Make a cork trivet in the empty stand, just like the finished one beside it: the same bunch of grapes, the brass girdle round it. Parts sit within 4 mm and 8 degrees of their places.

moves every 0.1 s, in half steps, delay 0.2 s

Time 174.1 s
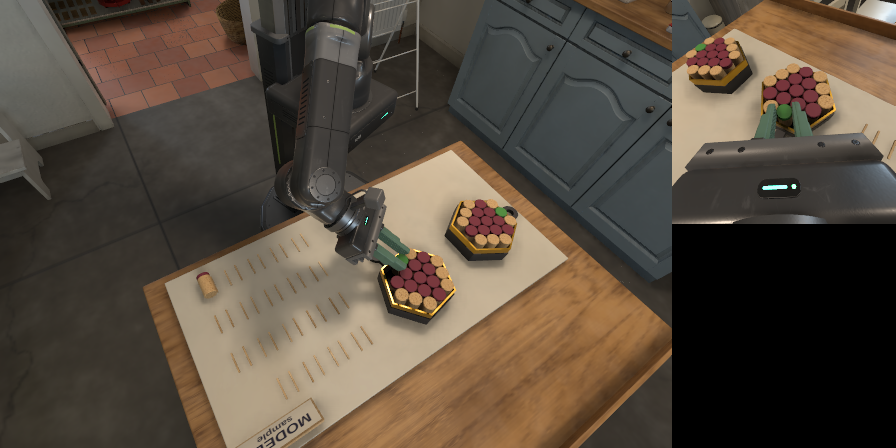C556 R542640327578559477471500404023e509529394

hold
hold
hold
R500480502508506512500
R494466501517512524506
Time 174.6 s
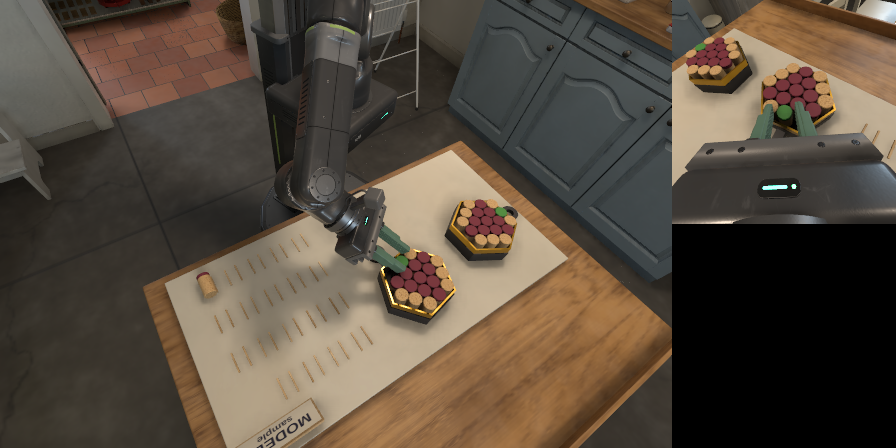C556 R542640327578559477471500404031e509529395

R466474498520514527500
R432492491520514527500
R419500488520514527500
R423500489520514527500
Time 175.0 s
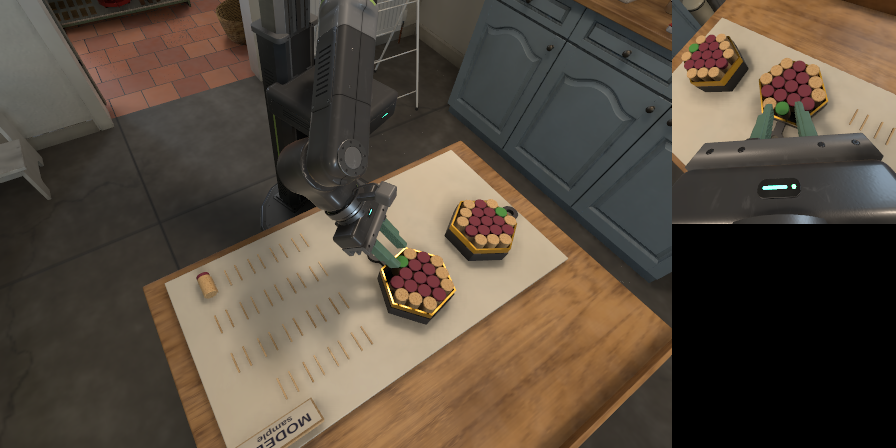C556 R534635326563575480461508408037e512523401

R422500490520514529500
R418504490520514529500
R416506489520514527500
R414506489520514527500
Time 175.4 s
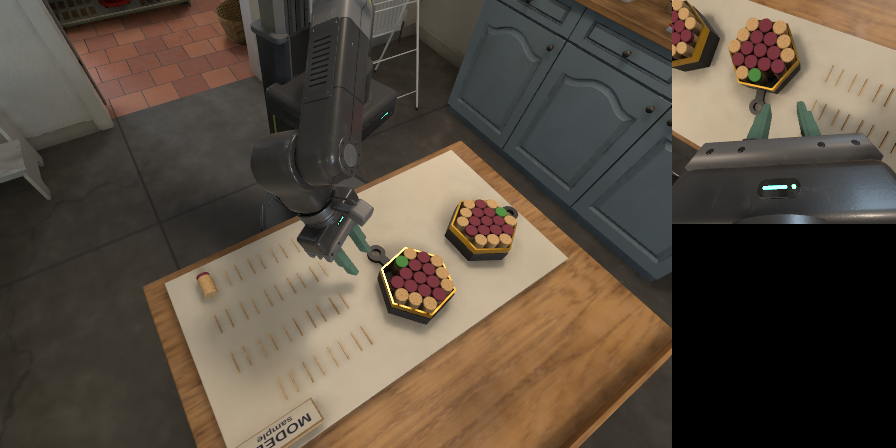C556 R516636323544589487450512415037e511524400

R414506489520514529500
R416508489522514530500
R416510489522514528500
R416510489520514527500
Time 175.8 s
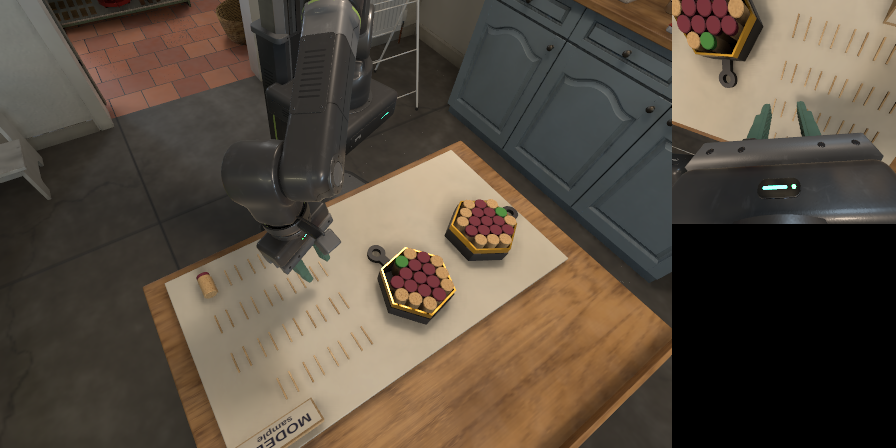C556 R498637320523597498438513423037e508528395

R416510491520514527500
R416510491520514527500
R416512489520514527500
R418512490520514529500
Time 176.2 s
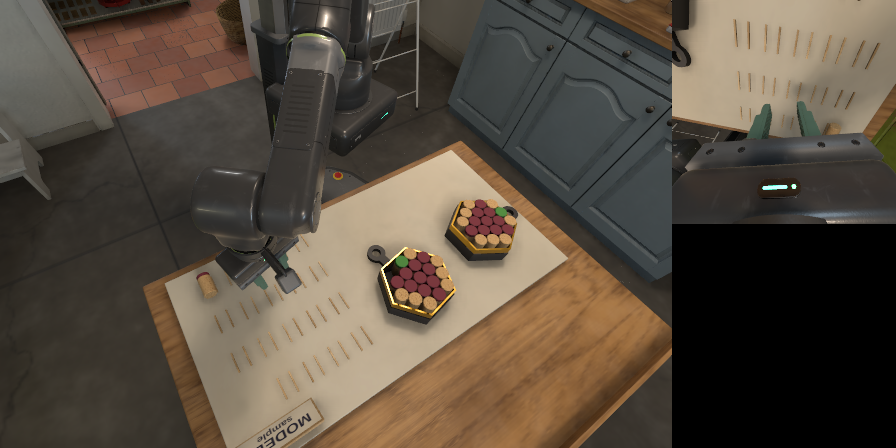C556 R479640317504599513427511432037e505537386

R420512490520514529500
R424512491520514527500
R436514492520512527500
R454514496519512525500
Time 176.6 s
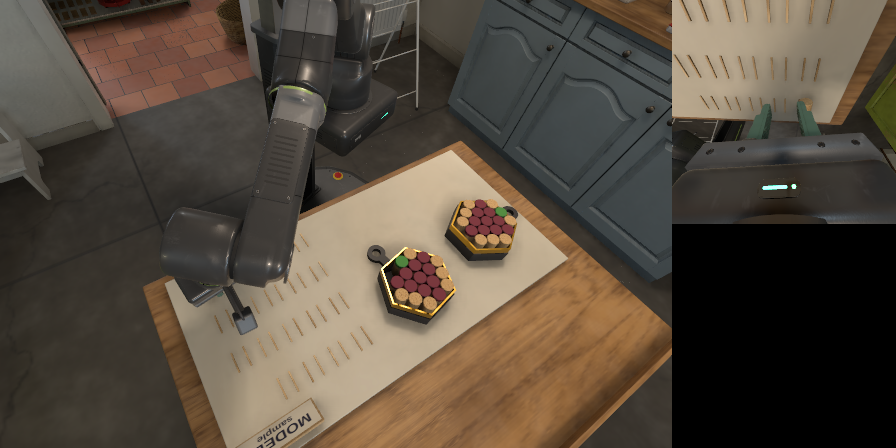C556 R461643314486595529419505442037e500551377

R476508499512508517500
hold
hold
hold
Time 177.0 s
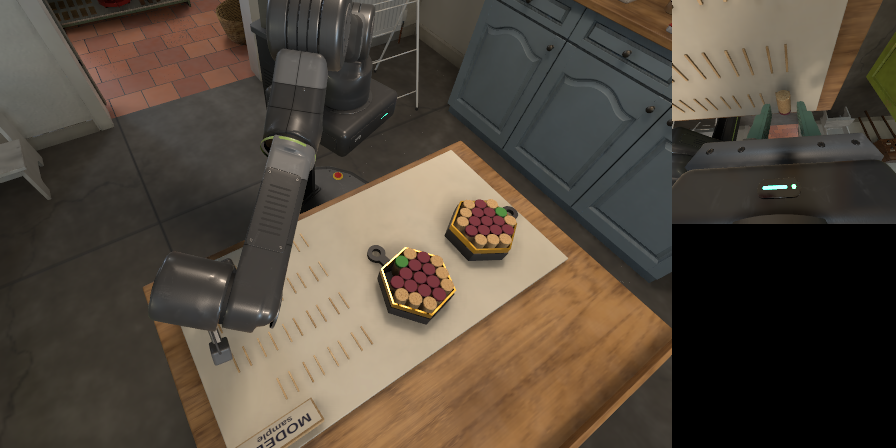C556 R455645313476589539415500447037e499560371

R502520502513500507500
R502538502524500514500
R502540502518500512500
R501524504
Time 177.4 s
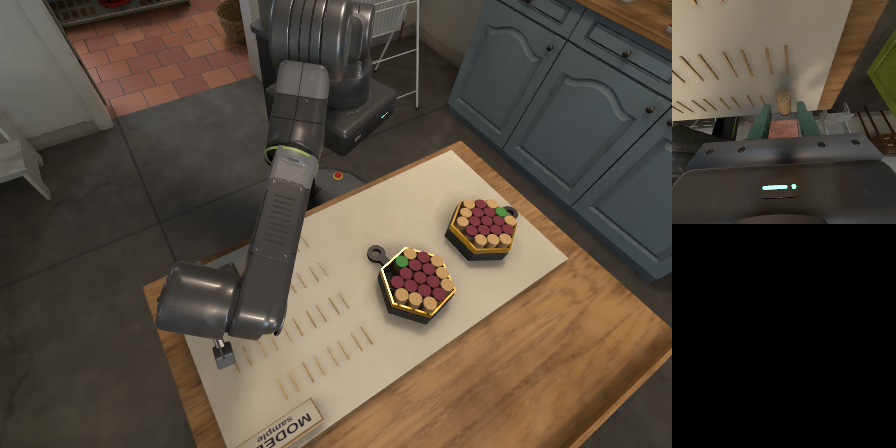C556 R455649313472584546415500447037e500568367

R501510504
hold
hold
R500498502500498500464
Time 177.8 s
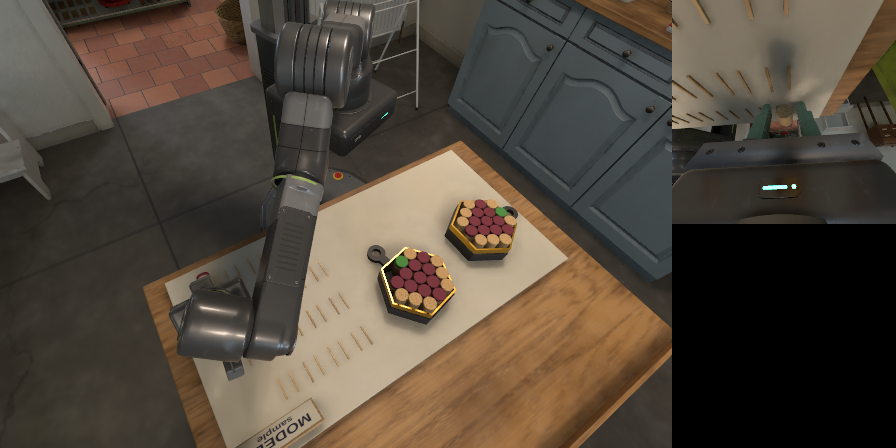C556 R455653313470582549415500447037e501571366

hold
hold
hold
hold
